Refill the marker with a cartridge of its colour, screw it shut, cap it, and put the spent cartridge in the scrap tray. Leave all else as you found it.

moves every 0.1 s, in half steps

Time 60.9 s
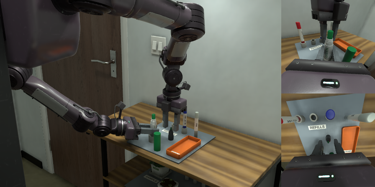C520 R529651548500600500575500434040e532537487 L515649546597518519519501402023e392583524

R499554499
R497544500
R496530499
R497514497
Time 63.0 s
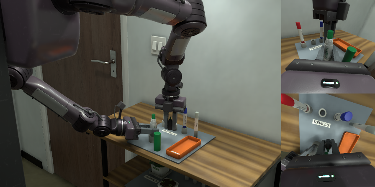C520 R528648548500600501594500465020e532534489 L515649546597517519519500402023e392583524

R489464497500464500500
R490466496499466499500
R489466497499466499500
R486466497500466500500
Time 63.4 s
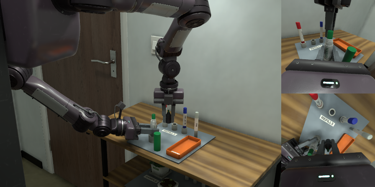C520 R526641548500600500600500492020e535527488 L515649546597517519519500402023e393583524

R484466496500466500500
R484466496500466500500
R483468497500464500500
R480470495500464500500
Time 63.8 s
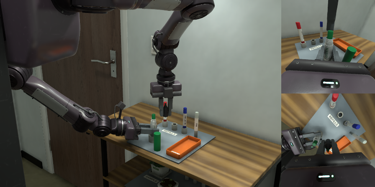C520 R522634547500600501598500519020e536521488 L516649546597517519519500402023e393583524

R477470495500466500500
R476470496500466500500
R476472496499464499500
R473474493499466499500
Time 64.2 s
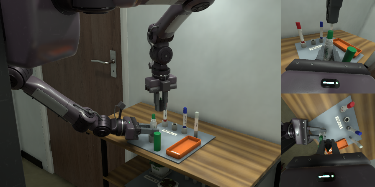C520 R518628546500600500589499545020e537516488 L516649546597517519519500402023e393583524

R469478495500466500500
R469490495500466500500
R469502495500466500500
R479516496500470500500
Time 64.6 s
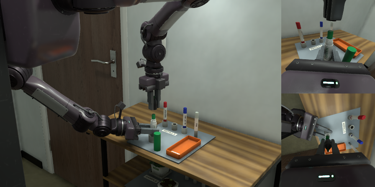C520 R511627545500600500574500567020e536514489 L516649546597517519519500402023e393583524

R489522497500476500500
R494514497500486500500
hold
R499500499
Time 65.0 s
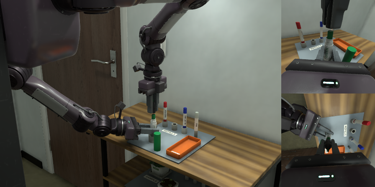C520 R511629545500600500568500573020e535515491 L515649546597517519519500402023e392583524

hold
hold
R499506499
R500514500
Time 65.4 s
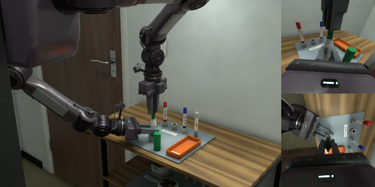C520 R511631545500600500568500573020e535515491 L515649546597518519519500402023e392583524

R499522499
R499528499
R499526499
R497518500500502500500
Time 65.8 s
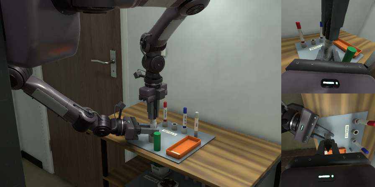C520 R511637545500600500569500573020e534519492 L515649546597518519519500402023e392583524

R496510499500516500500
R497506500501536501500
R499506499501566501500e503518491
R499506499500592500500
